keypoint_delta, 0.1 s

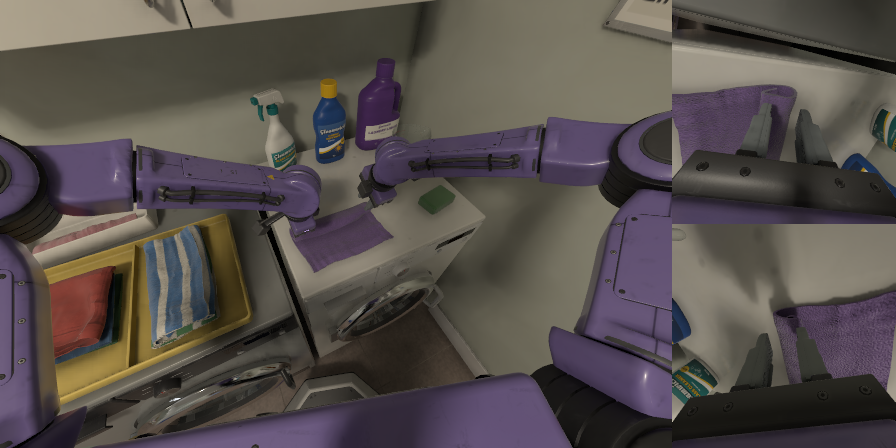R 87 498 474, -16 92 35, 39 38 -84, 31. L -101 499 384, -17 93 34, -40 -38 84, 31. Base. Head -8 52. Camera 566, 0 79 61, 100 0 0

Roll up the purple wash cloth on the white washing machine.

R470494522515522465521504452 L501494536516521467521505454 B500500500 E501500
